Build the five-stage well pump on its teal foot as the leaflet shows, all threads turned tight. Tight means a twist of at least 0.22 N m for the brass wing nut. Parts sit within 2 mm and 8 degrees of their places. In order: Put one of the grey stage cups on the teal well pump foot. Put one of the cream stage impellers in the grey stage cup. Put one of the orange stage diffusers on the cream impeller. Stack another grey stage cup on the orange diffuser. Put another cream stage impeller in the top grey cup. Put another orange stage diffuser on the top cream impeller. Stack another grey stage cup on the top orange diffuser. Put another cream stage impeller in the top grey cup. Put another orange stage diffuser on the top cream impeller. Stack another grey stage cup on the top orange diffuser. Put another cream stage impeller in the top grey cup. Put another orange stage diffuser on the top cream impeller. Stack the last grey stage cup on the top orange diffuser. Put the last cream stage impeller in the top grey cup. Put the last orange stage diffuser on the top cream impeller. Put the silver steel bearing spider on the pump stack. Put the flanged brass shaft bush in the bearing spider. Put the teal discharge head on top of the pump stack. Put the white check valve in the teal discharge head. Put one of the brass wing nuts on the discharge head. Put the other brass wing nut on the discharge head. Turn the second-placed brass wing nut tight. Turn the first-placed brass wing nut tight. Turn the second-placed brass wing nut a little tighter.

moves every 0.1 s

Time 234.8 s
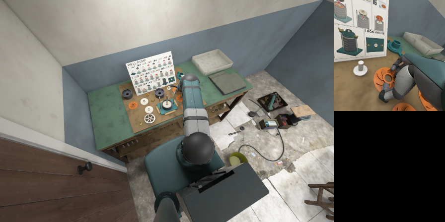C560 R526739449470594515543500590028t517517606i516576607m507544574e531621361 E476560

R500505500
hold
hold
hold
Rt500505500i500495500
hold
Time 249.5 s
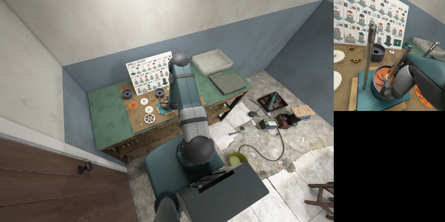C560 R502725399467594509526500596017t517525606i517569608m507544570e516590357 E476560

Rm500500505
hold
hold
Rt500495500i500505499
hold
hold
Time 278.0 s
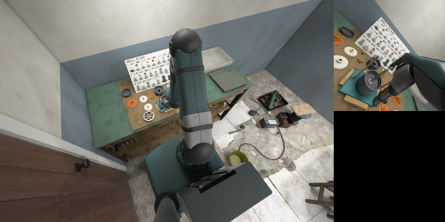C560 R504687389501596528474473593071t516488623i515604624m506544574e517556340 E476560

R500499500e503501485
Re503501483
Re504502482
Re504503480
Re504504479
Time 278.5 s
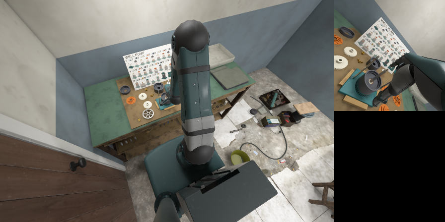C560 R504677389501596528474473593071t516488623i515604624m506544574e518547331 E476560

Re504504478
Re504505478
Re504506478
Re504507478
Re504508478
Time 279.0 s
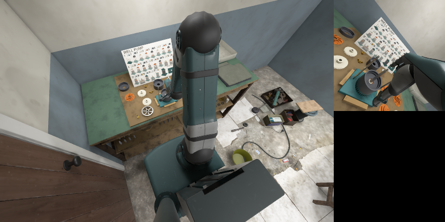C560 R504665389501596528474473593071t516488623i515604624m506544574e520539320 E476560

Re504509478
Re504509478
Re504510478
Re504511478
Re504511480
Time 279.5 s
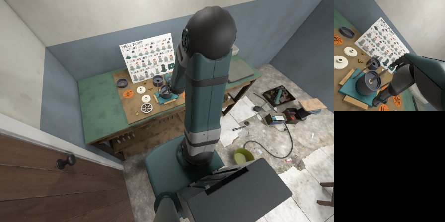C560 R504654389501596528474473593071t516488623i515604624m506544574e523532309 E476560

R500500500e503510483
Re503508487
R500501500e502507490
Re501506493
hold
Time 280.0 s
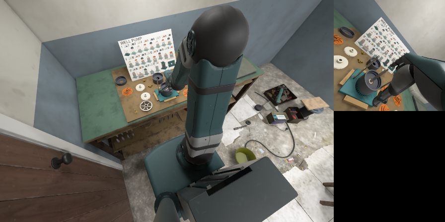C560 R504648388500596528474473593071t516488623i515604624m506544574e524530302 E476560

hold
hold
hold
hold
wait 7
R505499507500501500500t500512501i500492501
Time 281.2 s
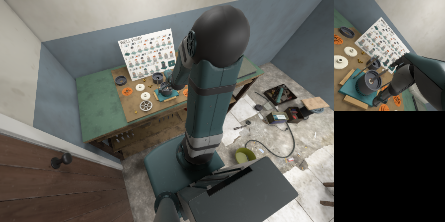C560 R504647388500596528474473593071t516488623i515604624m506544574e524530302 E476560

R510498515500502499500t500517501i500487501
R518496528499504498500i500488501
R525495538498505497500t500512500i500493499
R529497544498506497500i500492499
R531500546499505497500t500508500i500498500
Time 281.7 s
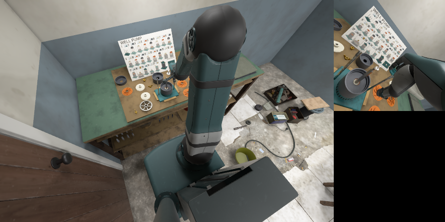C560 R514646403506597526479476595044t516507624i515589626m506544574e526532309 E476560

R532503547499505497500t501520499i501484500m500500497
R532507547499505497500t500504500i500496500m500500499
R532512546498504497500t500514498i501484498m500500498
R531516545498504497500t499491500i499504499m500500502
R530520544499503497500i499505500
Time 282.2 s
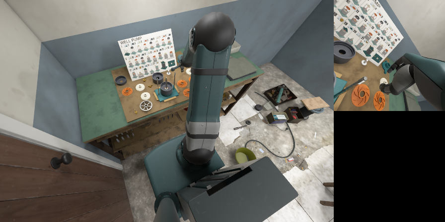C560 R529650427512597521486481597023t516521623i516574625m506544573e530542326 E476560

R529524543499503497500
R528528541
R527531539499502498500
R526534537499502498500
R524536536499501498500
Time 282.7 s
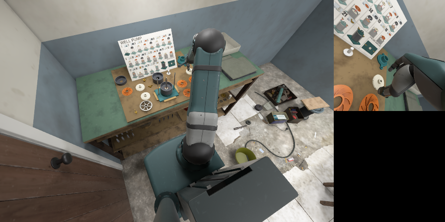C560 R543665448516597518489484598037t515511624i515583625m506544574e535560344 E476560

R523537535499501498500
R521534532500501498500
R515525523500501499500
R510515514
R505507507
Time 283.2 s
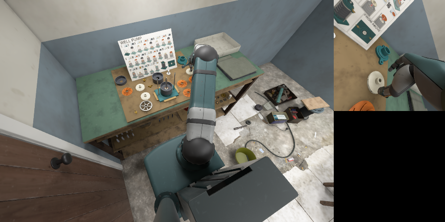C560 R552679461519597515491486599037t515511624i515583625m506544574e540580354 E476560

R503505504
hold
hold
R500500500
hold
hold
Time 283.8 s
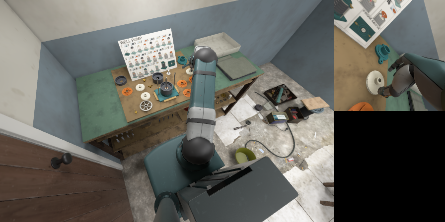C560 R553681463519597516491486599037t515511624i515583625m506544574e540582355 E476560

R499505500t500506500i500489500
R499510500
R499514500t500506500i500494500
R500514501t500504500i500496500
R500512500t500503500
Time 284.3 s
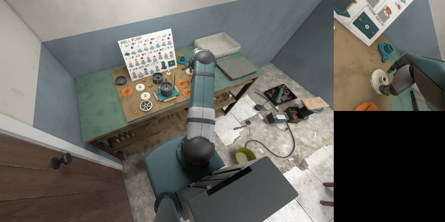C560 R553686463519597516491486599026t515517624i515573626m506544574e540585356 E476560

R500509500t500503500
R500504500t500504500
Rt500502500i500496499
Rt501507499i501491498m500500498
Rt501512498i501487497m500500497
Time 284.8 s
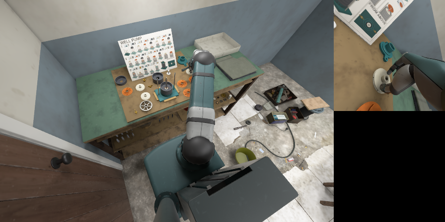C560 R553688463519597516491486599017t515523624i516566624m506544573e540586357 E476560

Rt501507499i501492499m500500497
Rt500502500i500498500m500500497
Rt500500501i500499500m500500497
Rt500501500i500498500m500500497
Rt500502500m500500497
Rt500503500i500497500m500500497
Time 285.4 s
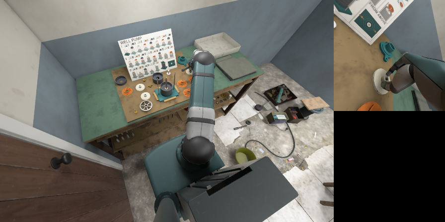C560 R553688463519597516491486599009t516528623i516561624m506544568e540587357 E476560

Rm500500497
Rt500503500i500497500
Rt500504499i500496499m500501498
Rt500505499i500495499
hold
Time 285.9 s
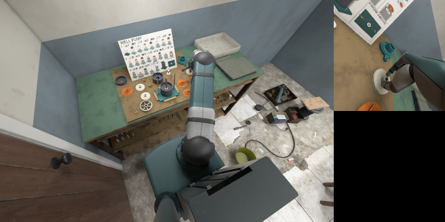C560 R553688463519597516491486599008t515529624i516560624m506544565e540587357 E476560

Ri501495499
R500501499
hold
hold
hold
R501501500500501501500
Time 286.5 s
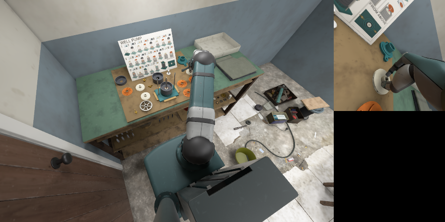C560 R553688463519597516491486599008t515529624i516560625m506545564e540586357 E476560

R501501500501504503500
R501501500502507507500
R501501500503510510500
R502501500503512512500
R502501500504513512500
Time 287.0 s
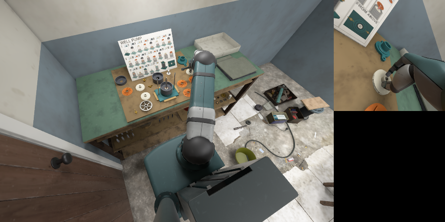C560 R553688463509598517506482598008t514529624i516560625m506545564e541586357 E476560

R502501500504513513500
R502501499504513513500t503505499i500495499
R502501499504513513500
R502501499504512513500
R502501499504512513500
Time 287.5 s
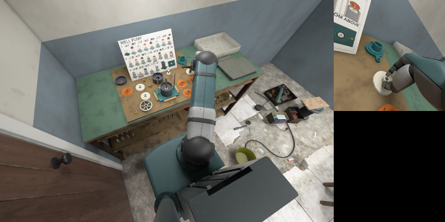C560 R553688463491597524532480593008t514529624i516560625m506545564e542585356 E476560

R503502499504512513500
R503502499504513514500
R502502499504512514500
R502502499504511513500t504504499i501494498
R501502499504510511500
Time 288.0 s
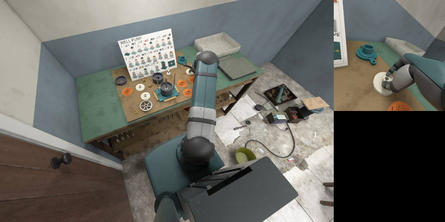C560 R554688462475591534554484582008t514529624i516560625m506545564e543585356 E476560

R501502499503507508500
hold
R500500500499499499500
R500500501497496496500
R499500502495494493500
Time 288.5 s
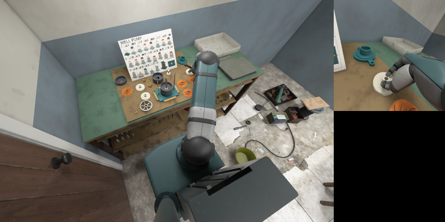C560 R554688462473589536558485580009t517528624i516559625m506545564e543586356 E476560

R499499502494492492500t500506499
R499499502495493493500
R499500501497495495500
R500500500498497497500
R500500500
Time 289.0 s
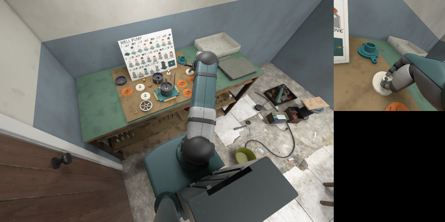C560 R554688462479594527548486587008t517529624i516559625m506545564e543586356 E476560

hold
Rt498505499
R500499500
R500493500
R498485499
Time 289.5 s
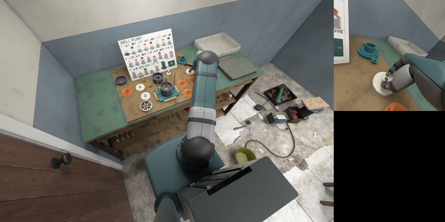C560 R554686462479594526548486587009t515528624i516559625m506545564e543585356 E476560

R492474492500499500500
R484467483500498500500
R477464475500497500500
R472466471500496500500
R470467470500496500500
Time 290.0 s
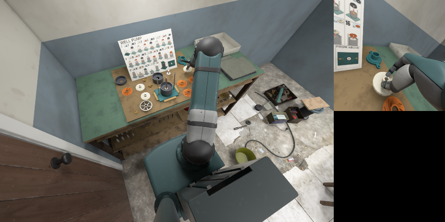C560 R544670452478594526544485589009t515528624i516559625m506545564e539567348 E476560

R469467469499496500500
R469467469499495500500
R469467469499495500500
R469468470500495500500
R469467470499495500500
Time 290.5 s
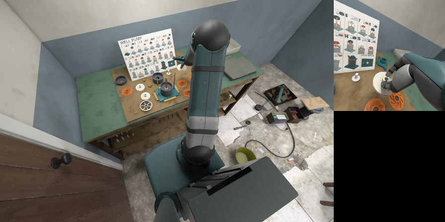C560 R529653436477594524536485592009t515528624i516559625m506545564e532549334 E476560

R468467469499495500500
R468467469499494500500
R468470467500494500500
R468473466499494500500
R468480462499494500500
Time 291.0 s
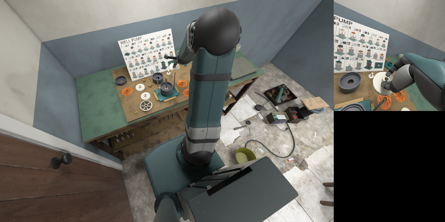C560 R513637419474594521527486595009t515528624i516559625m506545564e527535315 E476560

R468487460499493500500
R470497460500493500500
R474506464500494500500
R482512476499496500500
R491513489
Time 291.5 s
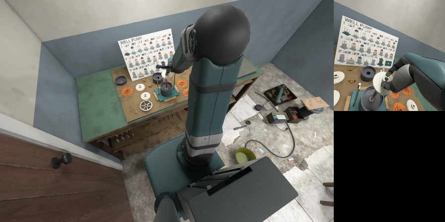C560 R502638402472594519517486597009t515528624i516559625m506545564e525530304 E476560

R496509498
R498506499
R499503499500500500500
hold
hold
hold
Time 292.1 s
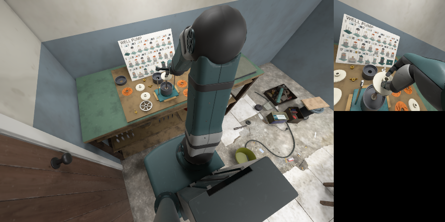C560 R501641401472594518517486598009t515528624i516559625m506545564e524531305 E476560

hold
R500504502500501501500
R500507504501502503500
R500511504501502503500
R500512503500502502500
R500512501
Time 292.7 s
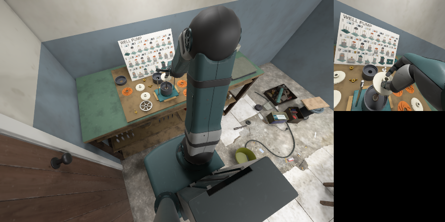C560 R501645403470593520520486597009t515528624i516559625m506545564e524532309 E476560

R500511501
R500510500
R500509500
R500507500
R500505500
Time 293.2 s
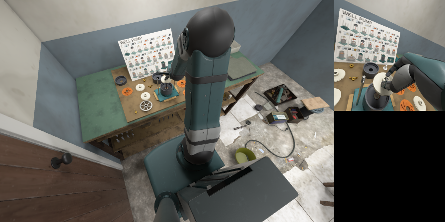C560 R501650403469593520521486597008t515528624i516559625m506545564e523534313 E476560

R500503500
Rt501505499
hold
Rt501506499i501495499
R500502500
R500507500
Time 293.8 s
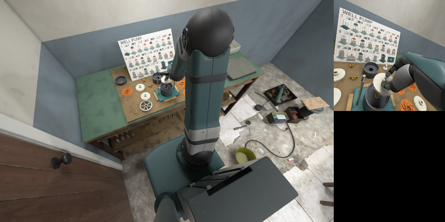C560 R501650403469593520521486597007t515529624i516558625m506545564e523535314 E476560

R500514500
R500520500
R500522501
R500523501t501504499i500498499m500500501
R500523501i499499500m500500502
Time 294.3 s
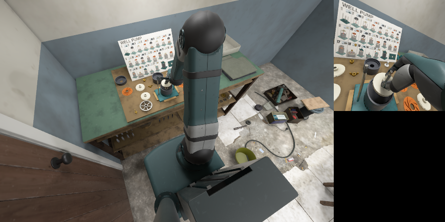C560 R501659403469593520520486597008t515528624i517558625m506545564e522539321 E476560

R500523500
R500521500i500499500m500499502
R500517500
R500512501t501505499i500497499m500500502
R500508501
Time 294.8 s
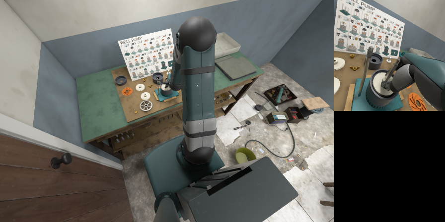C560 R501669403469593520520486597008t515528624i516558625m507544567e521545329 E476560

R500506501
R500504500
hold
R500501500t501507499i500496499m500500499
hold
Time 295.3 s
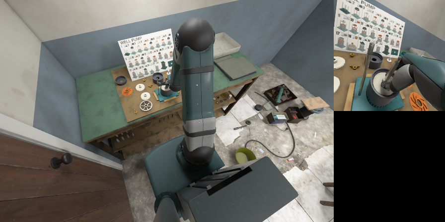C560 R501670403469593520521486597008t515528625i516558625m507544567e520546330 E476560

Ri501495499m500500498
Rt501508498m500500498
Rt501506499i501496499
Rt500502500i500499500m500500501
Rt500499500i500501500
Rt500497500i499504500
Rt500495500i499505500
Rt500494500i499510500m500499503
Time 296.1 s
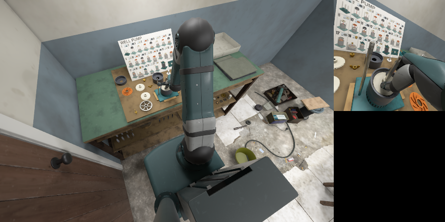C560 R501671403469593520521486597013t515525625i516562625m507544567e520546330 E476560

Rm500498504
Rt500496499m500499505
Ri500502500
hold
Rt500501500m499501502
hold
R500499500t500504501
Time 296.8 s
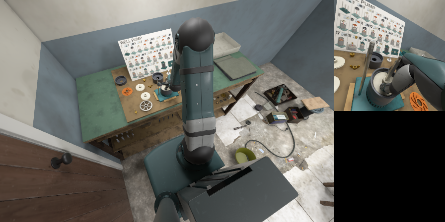C560 R501671403469593520521486597020t515522624i515569625m506544574e520546330 E476560

R500495500m500500501
R500491500
R500486500t500501500
R500484500
R500485500
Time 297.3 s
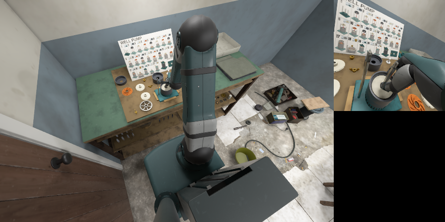C560 R501666403469593520521486597016t515525625i515569625m506543574e521542326 E476560

R500489500
R500494500
R500496500
hold
hold
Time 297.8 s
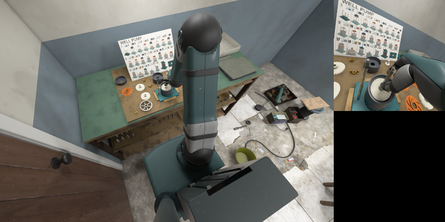C560 R501662403469593520521486597016t515525625i515569625m506543574e521540323 E476560

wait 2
Rt499496500i499505501
Rt499485502i499517502
Rt500472501i500529500
Rt501469499i501530498
Rt501476496i501520496
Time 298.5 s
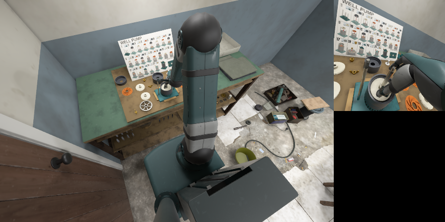C560 R501662403469593520521486597047t515505627i515591627m506544574e521540323 E476560

hold
hold
hold
hold
hold
hold
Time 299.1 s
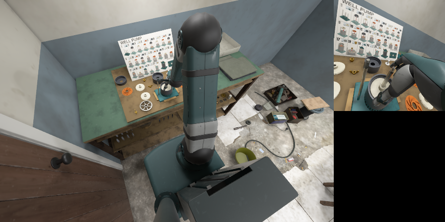C560 R501662403469593520521486597070t515488623i515601625m506544574e521540323 E476560

hold
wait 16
R500492500t500515502i500493500
R501483500t500517499i500489500
R506471500500502501500t500517497
R513463500500504502500t500512490i500490491
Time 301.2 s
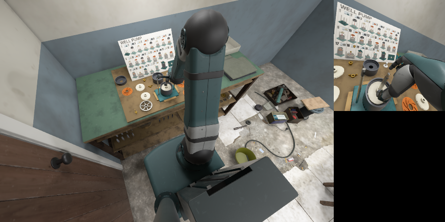C560 R503654403469593520523486596046t516505622i515590625m506544574e523537318 E476560

R525464501499509504500t500512484i500488483
R535472501498513505500t500510486i500489483
R543486501498516507500t500505492i500497493
R545500501499516507500i500499498
R543519501499515506500t500504499i501496498m500500499
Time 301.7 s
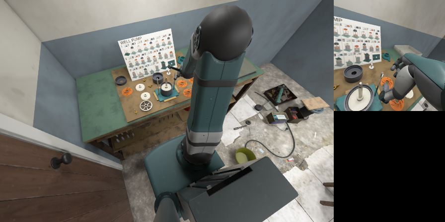C560 R521645404465590526546492588030t516516607i516579609m506544574e529532309 E476560

R538534501499514505500t500501500i501497498m500500499
R534544501499512505500t500505499i500497500
R530547501500511504500t500499500i500501500m500500501
R529548500500510504500m500500501
R528547500500510504500
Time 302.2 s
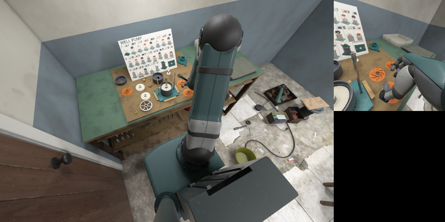C560 R536668404463587532564498577027t516518607i516576608m506544574e535542326 E476560

R525546500500509503500
R520544500501507502500
R513533500501504501500
R507521499
R502510499
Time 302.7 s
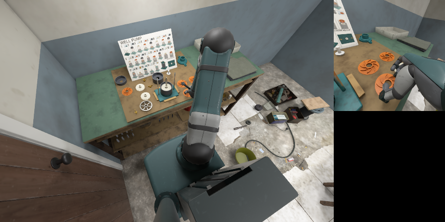C560 R543685405463586536570500572027t516517607i516576608m506544574e541556340 E476560

R501505500
R501503500
hold
hold
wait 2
R500505500
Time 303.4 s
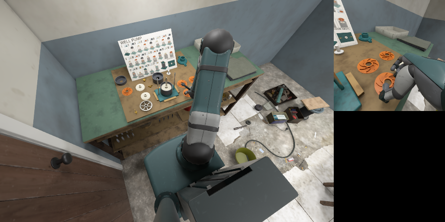C560 R544686404464586536570499572027t516517607i516576608m506544574e541558341 E476560

R500510500
R500514500
R500514500
R500512500
R500508500
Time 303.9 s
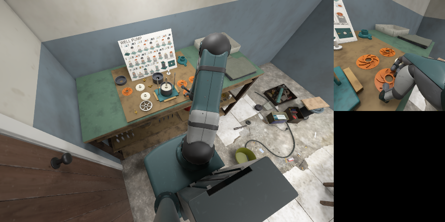C560 R543692405464586536570499572027t516517607i516576608m506544574e542563345 E476560

R500505500
hold
hold
Rt500506500i500495500
hold
